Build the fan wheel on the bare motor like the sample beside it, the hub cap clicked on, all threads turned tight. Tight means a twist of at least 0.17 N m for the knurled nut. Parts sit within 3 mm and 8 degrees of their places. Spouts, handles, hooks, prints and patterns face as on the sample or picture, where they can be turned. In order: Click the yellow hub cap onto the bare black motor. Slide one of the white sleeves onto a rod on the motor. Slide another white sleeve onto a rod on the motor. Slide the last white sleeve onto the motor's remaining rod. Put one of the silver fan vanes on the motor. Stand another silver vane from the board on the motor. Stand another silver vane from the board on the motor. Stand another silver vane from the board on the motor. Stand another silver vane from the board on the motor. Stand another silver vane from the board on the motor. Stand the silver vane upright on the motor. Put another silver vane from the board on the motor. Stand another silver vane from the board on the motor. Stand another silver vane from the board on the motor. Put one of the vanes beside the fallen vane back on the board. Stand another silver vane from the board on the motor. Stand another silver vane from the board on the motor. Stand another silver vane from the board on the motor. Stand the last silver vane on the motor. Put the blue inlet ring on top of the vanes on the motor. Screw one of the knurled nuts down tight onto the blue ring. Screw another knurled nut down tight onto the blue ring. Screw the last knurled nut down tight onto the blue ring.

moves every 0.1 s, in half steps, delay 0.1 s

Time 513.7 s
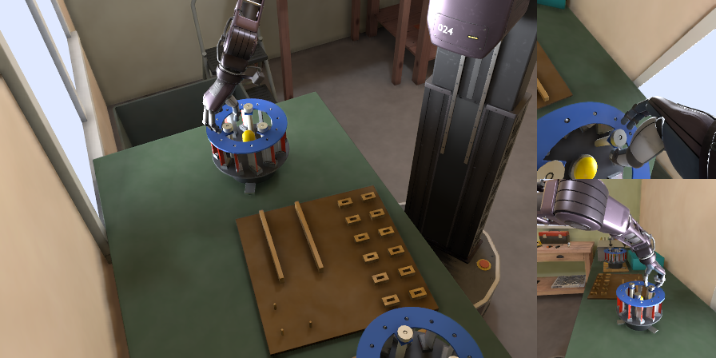C547 R458704483511599509424514437039t513514605i520565605m505565605r492534555l482533549e494632552

R503500497500406500500
R504500496500408500500
R504502496500406500500
R506502497500404500500
R507504499500398500500
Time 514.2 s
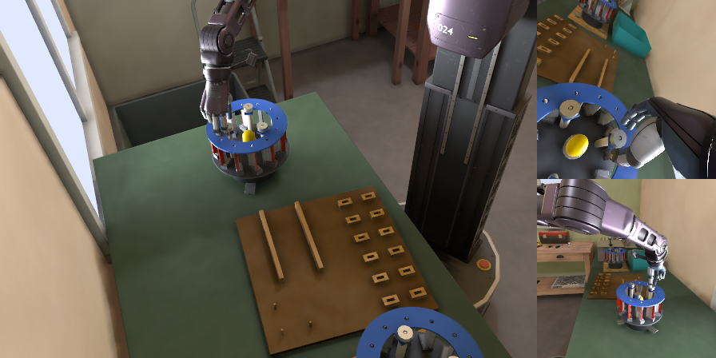C547 R458705483501599515496515401039t513514605i520565605m505565605r492534556l482533550e493635549

R507506499500388500500
R507508502500382500500
R506506500499382501500
R506504500499398501500e490512421
R507504502500424500500e493484426
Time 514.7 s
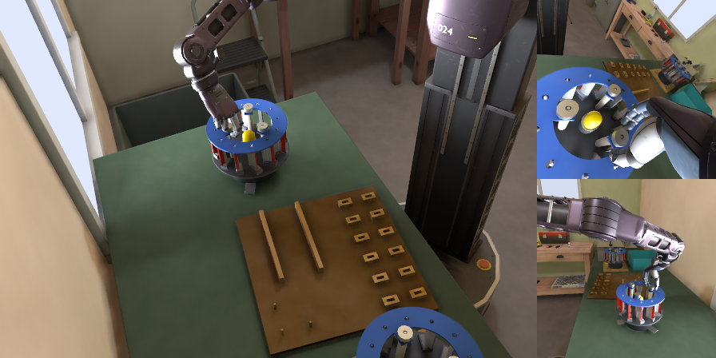C547 R458707483489599508581514443039t513514605i520565605m505565605r492534556l482533550e491640531

R504502502501442499500e499468426
R500498503501464501500e500470448
hold
hold
hold
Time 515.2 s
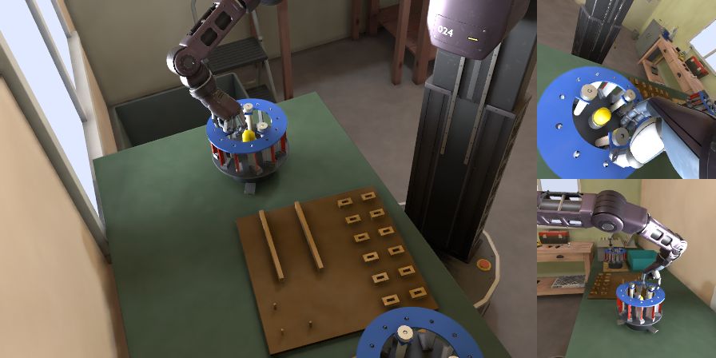C547 R458707483487599505593514467039t513514605i520565605m505565605r492534556l482533550e491635521

hold
Rt500504500i500496500m500497500
Rt500505500i500495500m500495500
Rt500505500i500495500m500495500
Rt500504500i500495500m500495500
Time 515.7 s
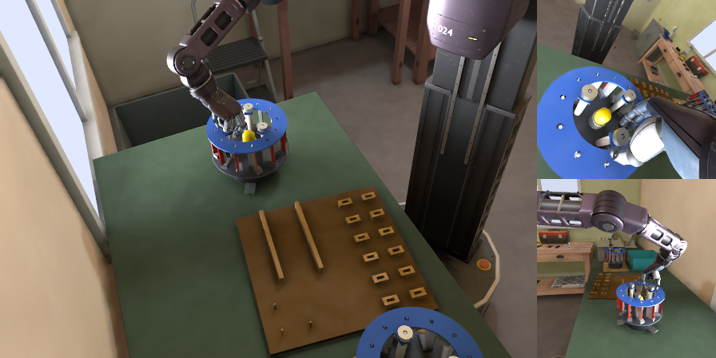C547 R458707483487599505593514467030t513518605i520560605m505561605r492534556l482533550e490635521

Rt500504500i500495500m500495500
Rt500504500i500495500m500495500
Rt500504500i500495500m500495500
Rt499500500i500494500m500495500
Ri500499500m500495500
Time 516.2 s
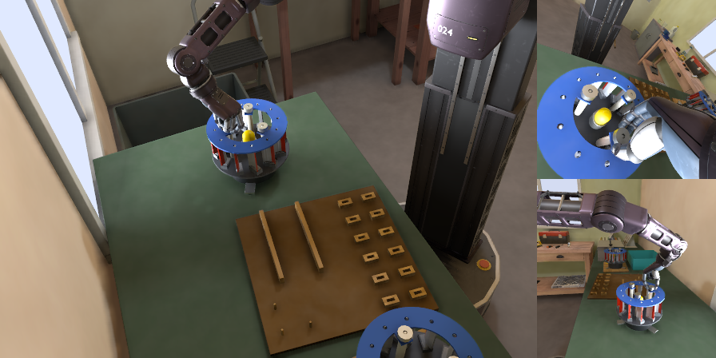C547 R458707483487599505593514467020t513520605i520553606m505553606r492534556l482533550e491635521

Rt500502500i500498500m500499500
Rt501509498i499496499m500499499r500500499
Rt501514497i499493498m500496498r500500497l500500498
Rm500495498l501500498
Ri499492498m500494498
Rt501512497r500500498l501501498
R503498500500522500500r500500498
R503500500500552500500
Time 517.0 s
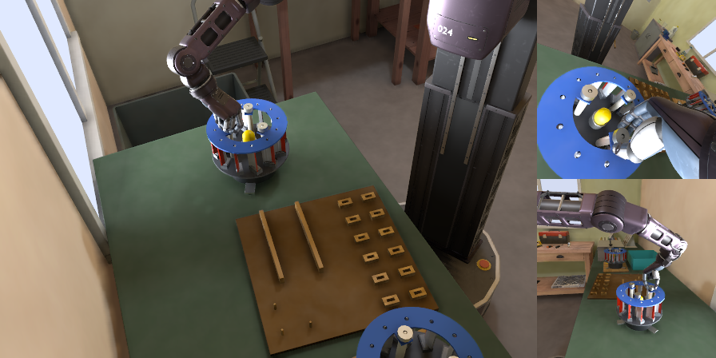C547 R458707483487599505593514466018t513522605i521553606m506552605r492534552l483534547e490635522

R501500499500582500500r500500498l500500498
R500500500499604501500t503513497r500500498
R500498500500618503500t504515496i498492497r500500498l500500498
R500498500500620500500t504517495i498491497m499493497r500501498
R501498501500610500500l500501499
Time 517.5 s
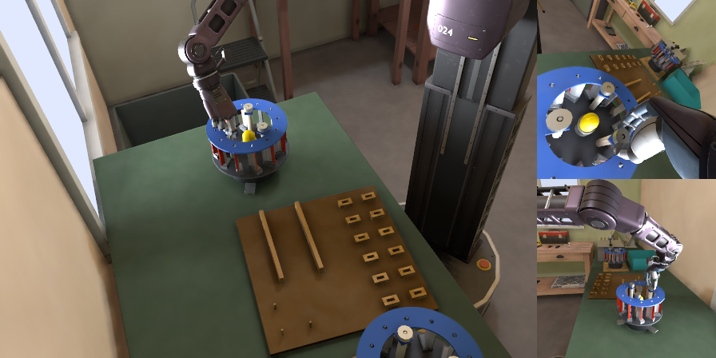C547 R458707483494599514536515408017t511522605i520552606m506552605r492534549l482534544e492631541

R501498501499596501500l500501499e513506560
R501498501499586501500r500501499e513516551
R503498503499584501500e509512536
R504500502500582500500e505512523
R504500502500586500500
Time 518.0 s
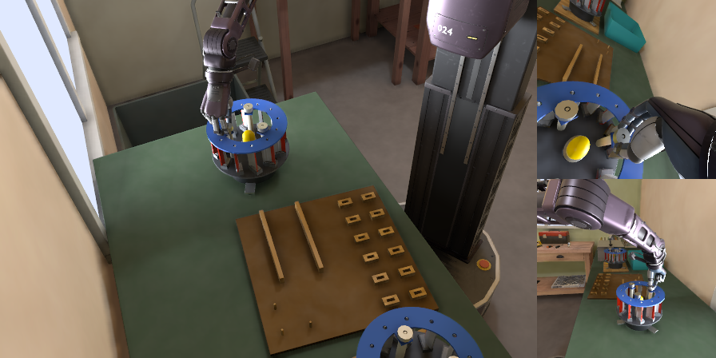C547 R458707483506599512457514411017t511523604i520553606m505552605r492535547l482535543e494632551

R503498503501594501500t506516496i498490497r499501499
R503498503501604501500
R504500502501612501500
R504500502501618501500
R504500502503620500500e484512443
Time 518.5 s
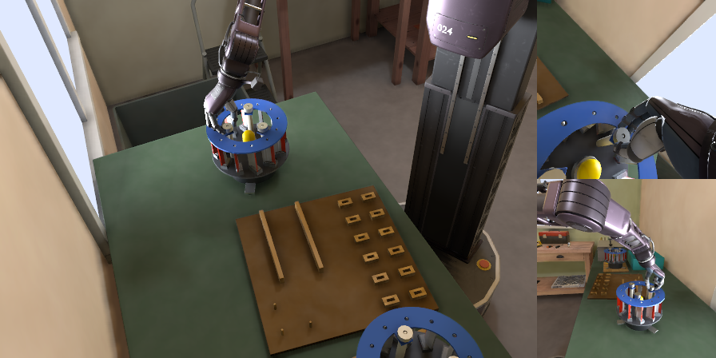C547 R458707484514599502403514478017t512523605i520553606m505552605r491536547l482535543e493633546

R506500500503620500500e486506430
R508500500503618500500
R506500500503620500500
R506500500501620499500e498450397
R506498500503618500500e504454394
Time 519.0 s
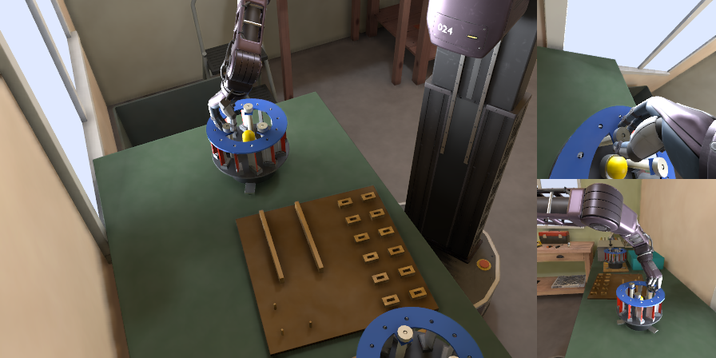C547 R458707484509599489435515574017t513523605i520554606m505552605r491536547l482535543e490629526

R506498497503604500500e510470415
R504498499503584500500e510488438
R503498497500550500500
hold
hold
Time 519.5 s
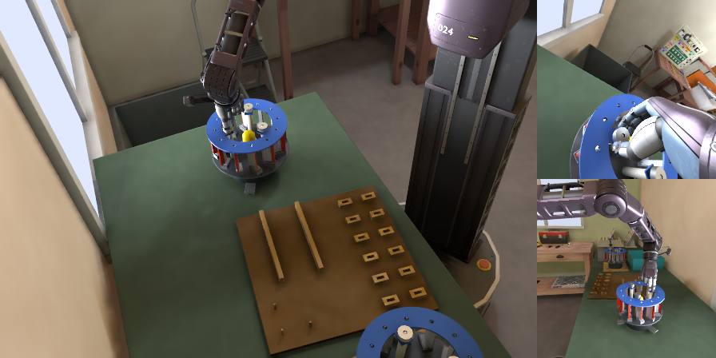C547 R458707484500599486499514599017t514523605i520554606m505552605r491536547l482535543e492625513

R501498499t502512497i498490497m500495498
R501496499t501505499i499496499m500498499
Rt500499500i500501500m500501500
R501496499500496500500t500497500i500503500m500503500e502492493
R501494501500472500500t500495500i500505500m500504500e500486506
R501494501500442500500t500489500i500512499m500512500r500500501l500500502
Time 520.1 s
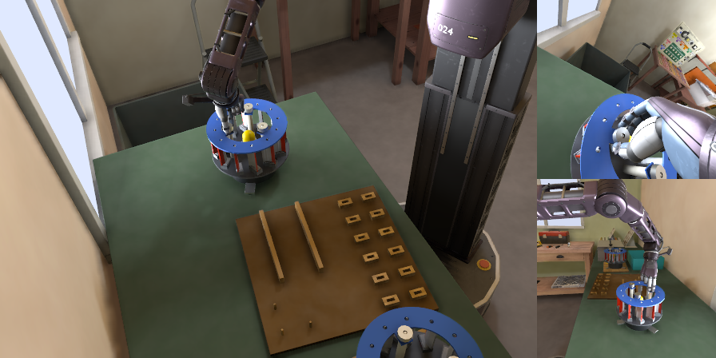C547 R458707483500599486496514599022t513521605i520557606m505555605r491536547l482535543e492624513

R500494503500412500500t500493500i500510499r500498505l500499503
R500494503500394500500i500505499m500507499r500499504l501497504e496488562
R501492499500384500500t500500499m500501500r501498504l501498504e494510586
R502492496500380500500i500499500r500498503l500500503e496536606
R499492496500382500500i500499500r500499503l500500502e502550606
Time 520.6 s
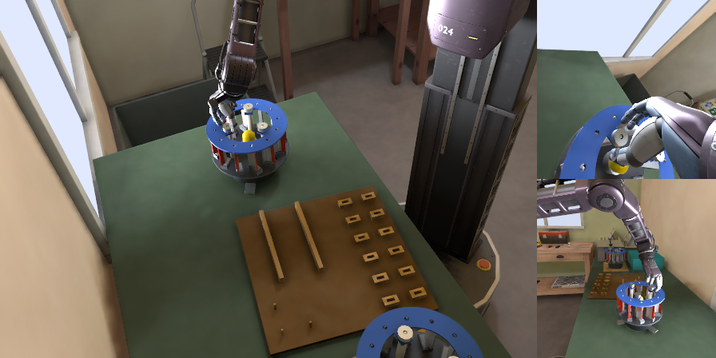C547 R458705484512599492421514560039t513514604i520566605m505565605r492534552l482533548e491624531

R499494496499384501500e511552603
R500496497499382501500l500500501
R501498499500382500500r500501501
R503498497500388500500
R504500496499394499500
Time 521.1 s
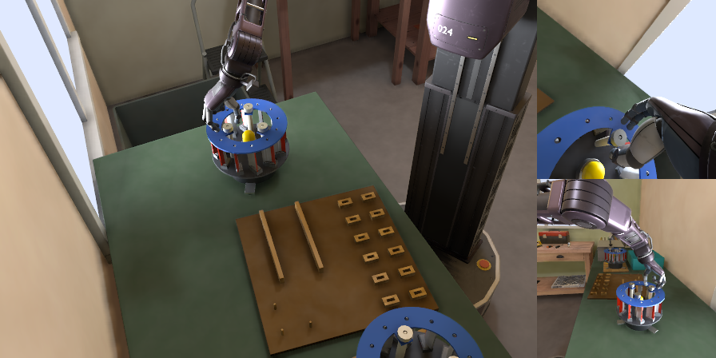C547 R458705483513599506409515461039t513514604i520565605m505565606r492534555l482533550e494632550

R504500496497400500500
R503500497499404501500
R503500497500406500500
R503500497500406500500
R506502497500406500500
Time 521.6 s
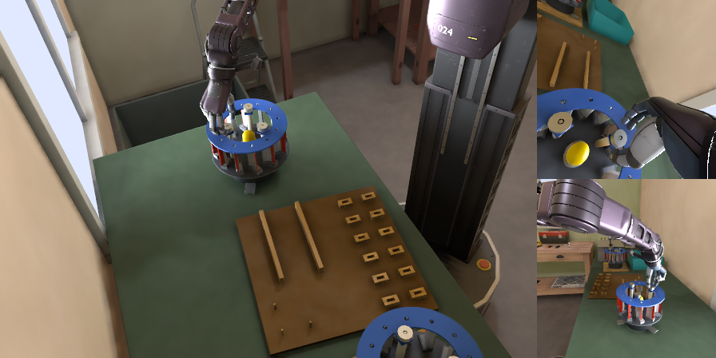C547 R458705483505599514471515405039t513514604i520565605m505565606r492534555l482533550e494634551

R507504499500398500500
R508506500500388500500
R507506499499382501500
R506506500499380501500e486520413
R506506500500394500500
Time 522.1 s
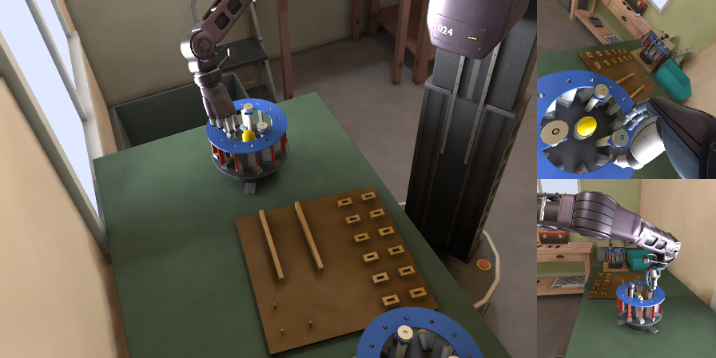C547 R458706483491599511561514422039t513514604i520565605m505565606r492534555l482533550e491640535

R506506500500422500500e495490425
R506504503500442500500e496466429
R501496504501466501500
R500496503501486501500
Re499498490
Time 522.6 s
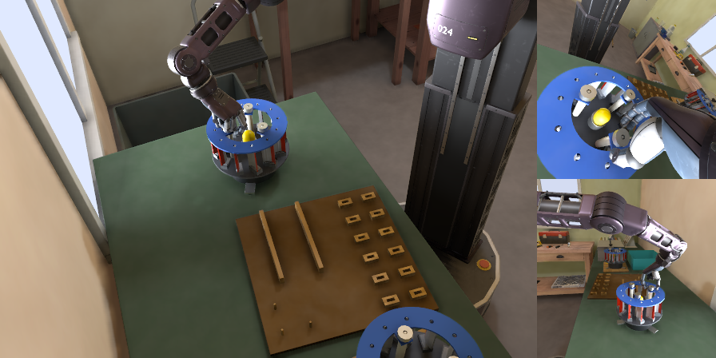C547 R458707483487599505593514467039t513514604i520565605m505565606r492534555l482533550e490636521

hold
hold
hold
Rt500504501i500495500m500495500
hold
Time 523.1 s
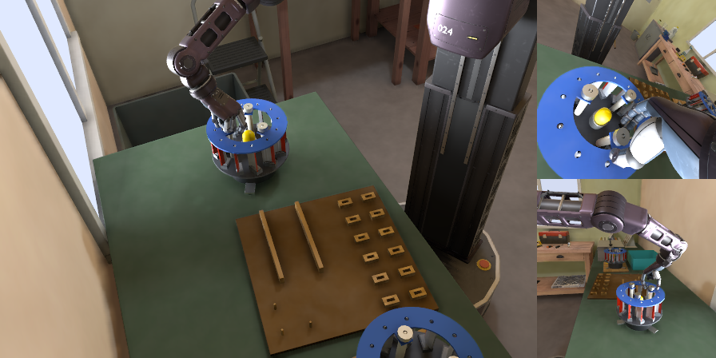C547 R458707483487599505593514467038t513514604i520565605m505564606r492534555l482533550e491635521

Rt499504500i500495500m500494500
Rt499505500i500495500m500494500
Rt500505500i500495500m500494500
Rt500505500i500495500m500494500
Rt500501500i500495500m500494500
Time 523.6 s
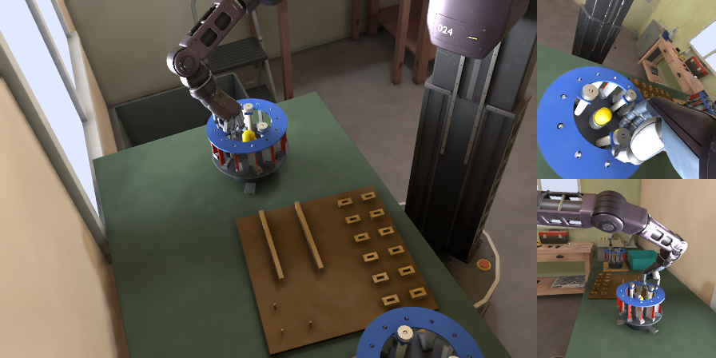C547 R458707483487599505593514467023t513520605i520556605m505555606r492534555l482533550e491635521

Ri500495500m500499500
hold
Rt501508498i499498499m500496498
Rt501514496i499496498m500493497r500500498l501500498
Rt501513497
Rr500500498
Ri499495499r500500498l501500498
R503498500500512500500r500500498
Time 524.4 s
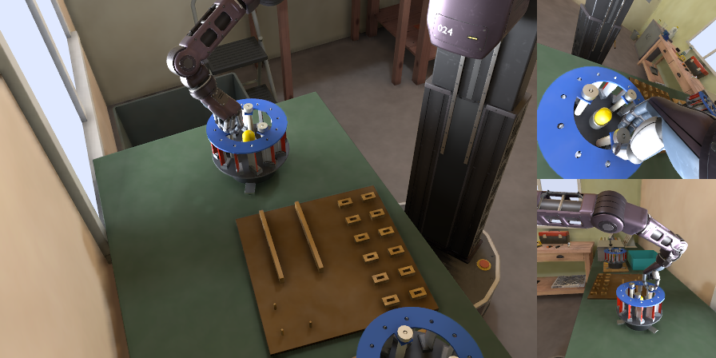C547 R458707483487599505593514467018t513522604i520553605m505553606r492534553l483533548e491635521

R504498499500540500500r500500498l500500498
R503498500501570501500
R501498499501596501500r500500498l500500498
R500498500499612501500
R500498500499618501500t502514496i499495498m500492497r500500498l500501498
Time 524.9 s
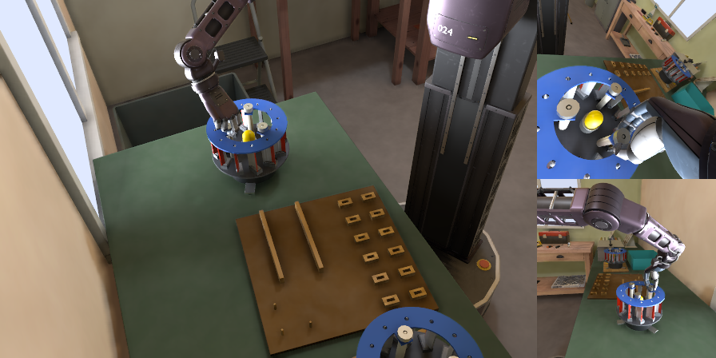C547 R458707483492599513553515417018t512522605i520553605m505553605r492534550l482533545e491632535

R500498500499614501500t502515496i499494498r500501498e515508588
R500498500499602501500t502515496i499493498m500491497
R500496503499590501500i499494498l500501499
R501498501500584500500m499490496r500501499e508494528
R503498500500582500500e508508526
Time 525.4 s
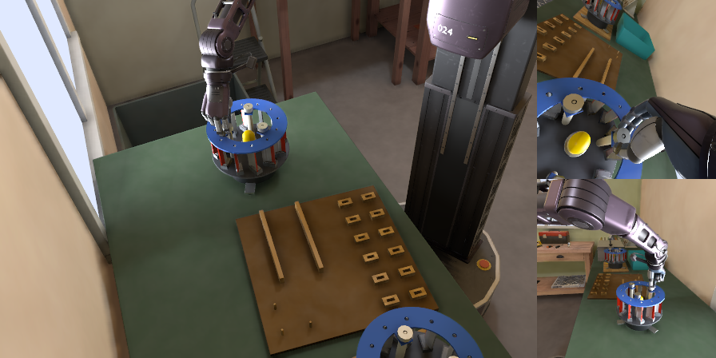C547 R458707483505599514469514406018t512523604i520552605m506553606r492535548l482535543e494631550

R504498502500584500500
R503498503500592500500
R503498503501600501500
R503498503501610501500
R504498504501616501500
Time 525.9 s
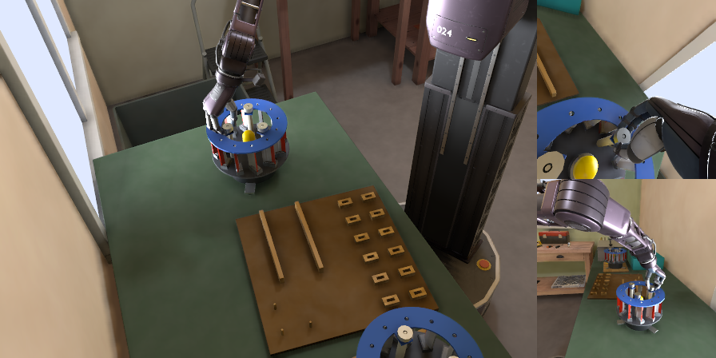C547 R458707483513599505409514461018t512523604i520553605m505553606r492535547l482535543e493632549

R506498503501618501500
R506498503503618500500
R507498502501620499500
R507500502501620499500
R507498502503618500500
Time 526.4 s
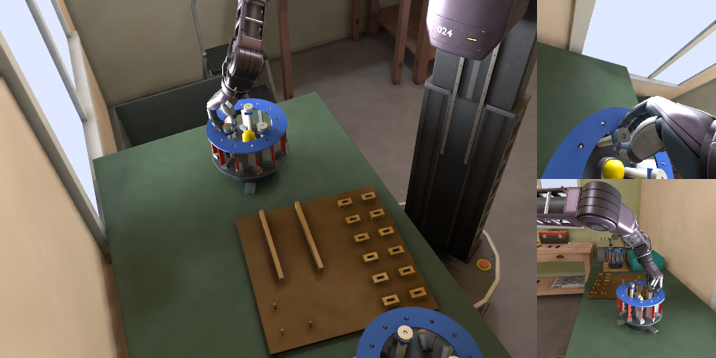C547 R458708484511599490422515561018t512523604i520553605m505553606r492535547l482535543e491633533

R507498502503620500500e502448395
R507496499503610500500e508460407
R507496499503592500500e510480429
R506496500500562500500e505494453
R504496499500530500500
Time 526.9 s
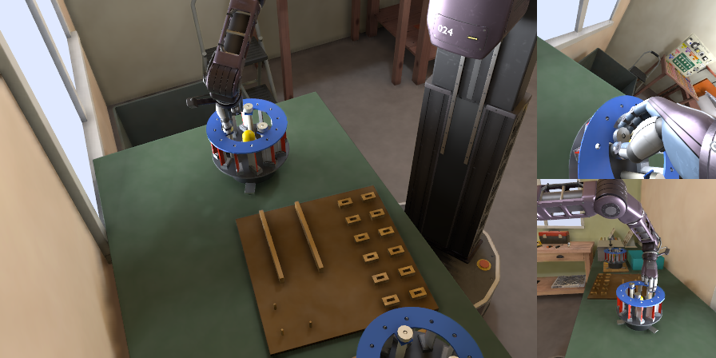C547 R458708484500599486495514599018t513523604i520553605m505553606r492535547l482535543e492625513

Rt501512497m500492497r499501500
Rt501511497i499495498
Rt501510497
Rt501508498i499496499m500494498
Rt500503500i500499500m500498500
R504496499t500499500i500501500m500501500
Rt500497500i500503500m500503500
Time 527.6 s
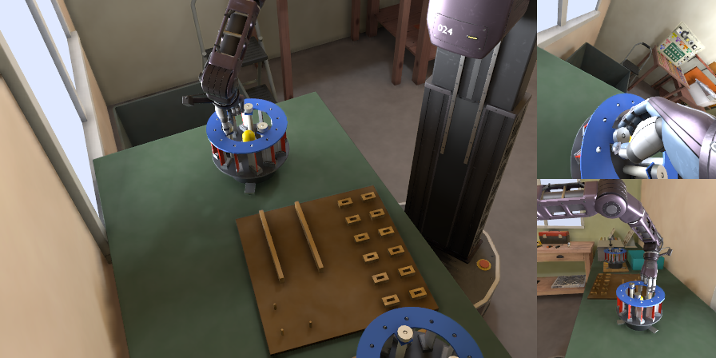C547 R458707484500599486499514599020t513522605i521555605m506555606r491536547l482535543e492625512

R503496500500496500500t500495500i500504500m500504499
R503494503500472500500t500491500i500510500m500511499r500499503l500499503
R501494504500444500500t500494500i499508500m500509499
R498492504500416500500m500505500r501497504l501498505
R499492501500396500500r501498503l500500503
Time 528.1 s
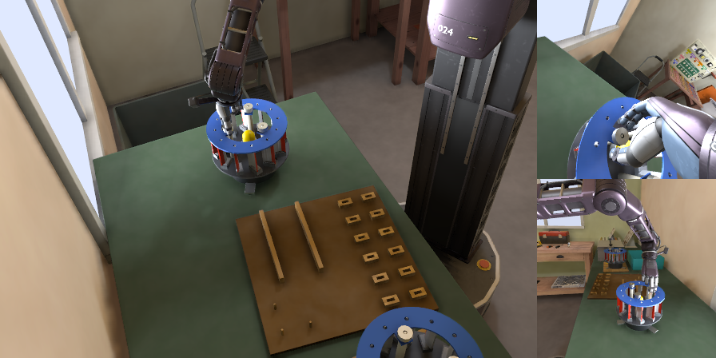C547 R458706484505599487464514592038t513514605i520565605m506565605r492534551l482533546e492622517

R501492499500386500500r500498503l500500502e495504582
R502492496500386500500r500500502l500500501e496532603
R500494497500386500500r500501503l501499502e501548602
R499494496499384501500r500500501l500500501e508552598
R500496497499386501500r500501501l500500501e514544589
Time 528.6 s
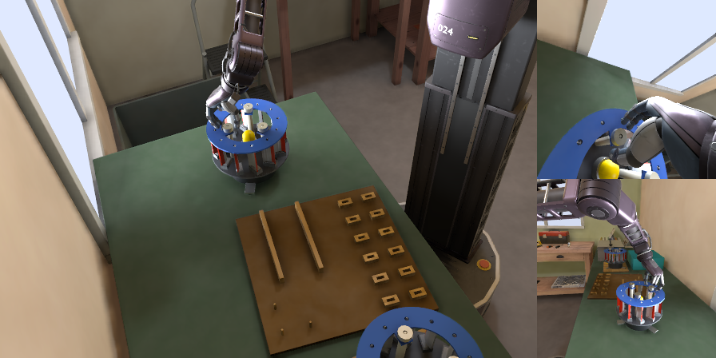C547 R458705483514599498402515516039t513513605i520565605m506565606r492533555l482533549e492629540

R500498497499386501500
R503500497500386500500
R504500496500390500500
R504500496497398500500
R503502497496406501500
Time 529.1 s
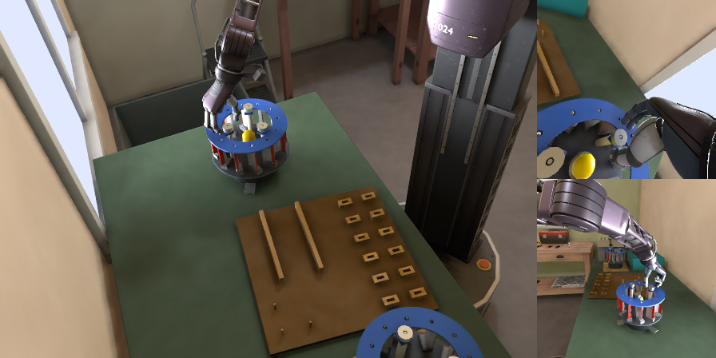C547 R458705483510599510433514427039t513513605i520565605m506565606r492534555l482533550e495633553

R503504497494412503500
R504506499493412504500
R504506499491414503500
R506506500490408501500
R506508500489398500500e490542457
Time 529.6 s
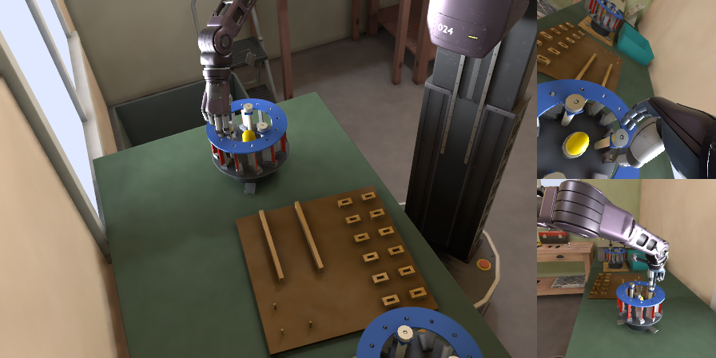C547 R458707483500600508505508400039t513513605i520565605m506565606r492534555l482533550e494637550

R504508502487400498500e484538437
R504506502490412496500e486532428
R504502499493438498500
R504502499497470500500
hold
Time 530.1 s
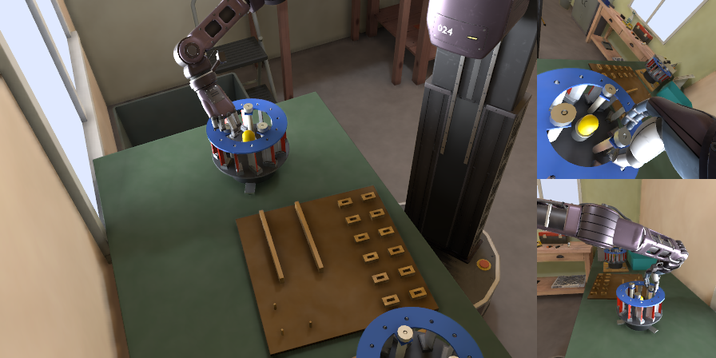C547 R458708483500600500564500423039t513513605i520565605m506565606r492534555l482533550e491644537

hold
hold
hold
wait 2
Rt500505500i500495500m500494500
hold
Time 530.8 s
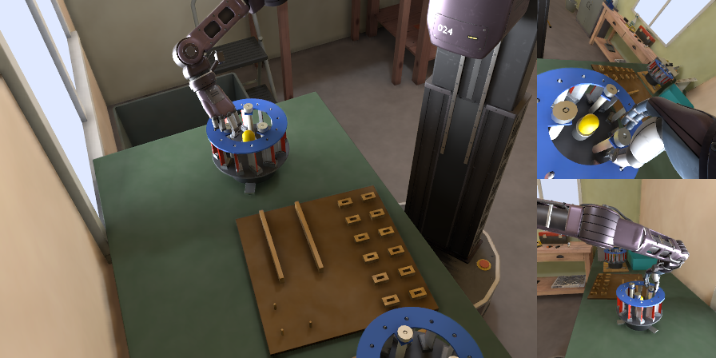C547 R458708483500600500564500423039t513514605i520565605m506565606r492534555l482533550e491644536

Rt500505500i500495500m500494500
Rt499505500i500495500m500494500
Rt499505500i500495500m500494500
Rt500505500i500495500m500494500
Rt500500499i500495500m500494500
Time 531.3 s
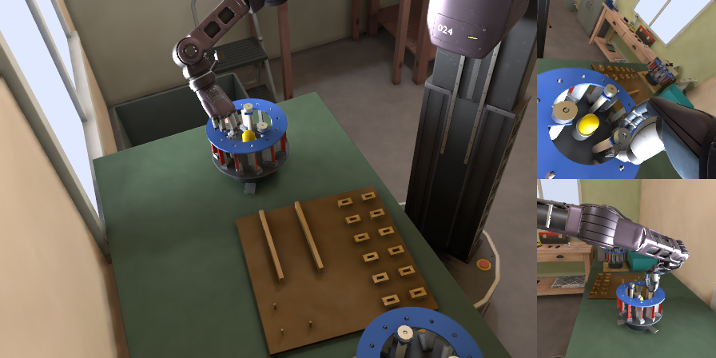C547 R458708483500600500564500423022t512521605i520556605m506554606r492534555l482533550e491644536

Ri500495500m500499499
Ri500495500
Rt500506499i500498499m499495498
Rt501515497i499495498m499491497r500500499l501500499
Rt502520495i499492497m499489496r500500497l501500498
hold
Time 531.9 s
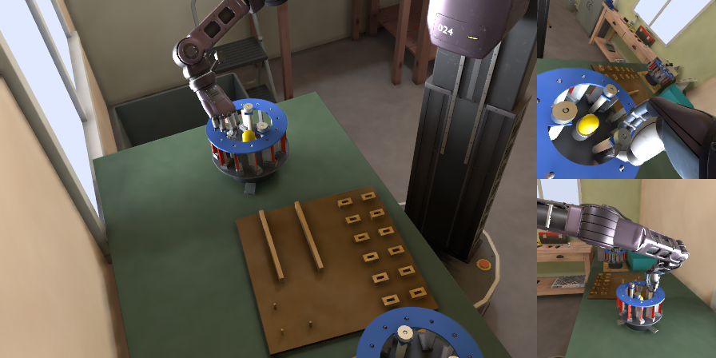C547 R458708483500600500564500423018t513522604i520552605m505552605r492534554l482533549e491644536

Ri498491497m500489496l500500498
R503498500500516500500r500500498l500500498
R501498501500542500500t501519494r500500498
R501498501500562500500t501520494m499489495r500500498l500500498
R501498501500570500500t501522492i499490496m498487494r500500498
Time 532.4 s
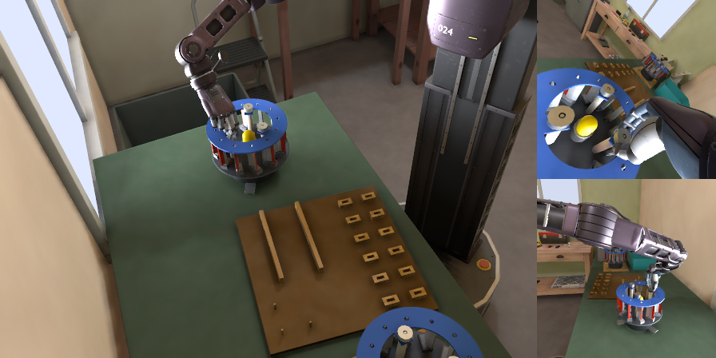C547 R458708483500600500548500412017t513522604i519551605m506552606r492534551l482533546e493643544

R501498501500572500500t502524491i499488495m498486493r499500498l500501498
R500498503500572500500t503525491r499501498e513478548
R501498501500570500500
R501498501501570501500t504523492r500501499l500501499
R503498500501570501500
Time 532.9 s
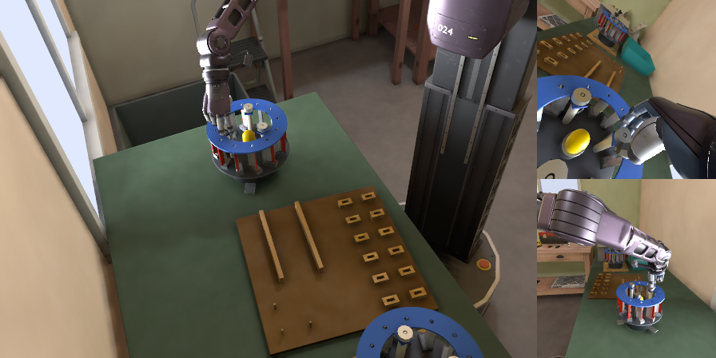C547 R458708483500600501487501401015t511524604i522551605m504551605r491535548l482534544e496638556

R503498500499570501500
R504498502497568500500
R504498502500570500500
R501498501500572500500t506522492i496487495r500501499
R501498501500574500500
